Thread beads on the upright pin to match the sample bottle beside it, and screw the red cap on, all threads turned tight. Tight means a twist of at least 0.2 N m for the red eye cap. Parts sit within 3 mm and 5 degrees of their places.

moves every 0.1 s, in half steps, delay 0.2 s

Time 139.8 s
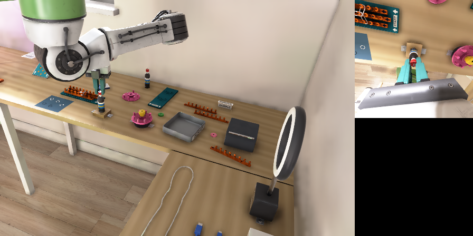C533 R429646512500600500599500489016e505562479

R500502500502608499500
R500502500500610500500e503526497
R500502500500610500500
R500502500500608500500
R500502500500608500500e504528494
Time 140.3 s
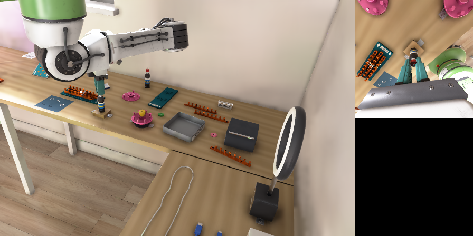C533 R429646512500600500537500407016e506569478

R500502500500610500500
R500502500502610499500
R500502500502608499500e502524495
R500502500500608500500
R501502502500608500500
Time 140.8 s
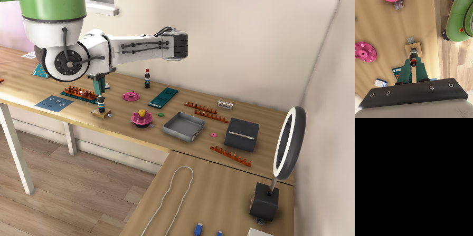C533 R429646512500600500451500413016e507575477

R500502500502610499500
R500502500502610499500e501528493
R500500500502608499500
R502500499500608500500
R500500500500610500500e497532493
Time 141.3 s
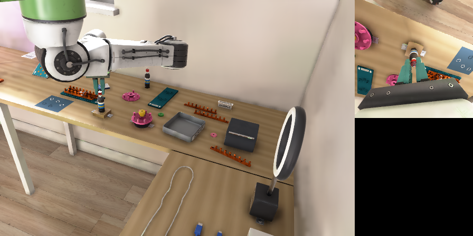C533 R429646512500600500400500492016e507582475

R500500500500610500500
R500500500499608498500
R502500499500608500500e495530493
R502500499500606500500
R500500500500594500500
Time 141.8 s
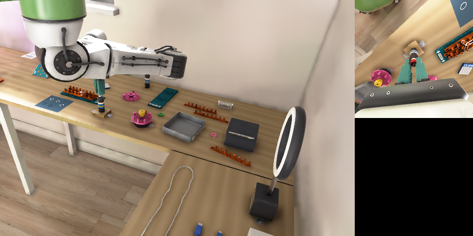C533 R429646512500600500447500585016e506592473

R500500500499576498510e493520499
R500500500499544498509
hold
hold
hold
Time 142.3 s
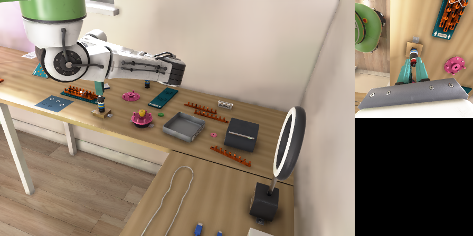C533 R429646512500600500499500600016e505597472

hold
hold
hold
R500500500500484500500
R500498500500466500500
R500498500500442500500
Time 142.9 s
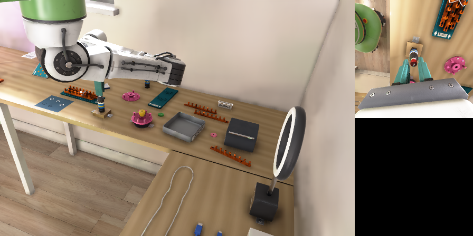C533 R429646512500600500497500600025e505597472

R499500498500420500500e507470506
R499500498500406500500
R500498500500398500500
R500498500501394502500e504470505
R500500500500394500500
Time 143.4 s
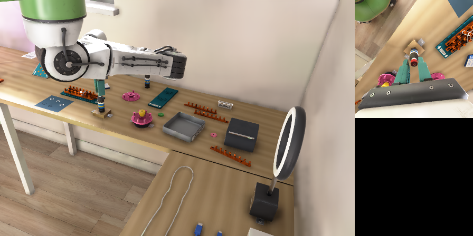C533 R429646512500600500437500578025e506591473

R500500500500394500500
R500500500500394500500e501466508
R500500500500394500500
R499498498500394500500
R499498498500394500500
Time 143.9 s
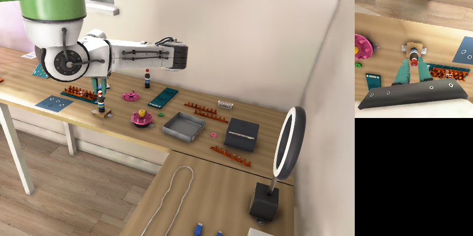C533 R430646512500600500400500493025e507584475

R500500500500392500500e497470508
R500500500500392500500
R500498500500394500500
R500498500500394500500
R500500500500394500500e498470505
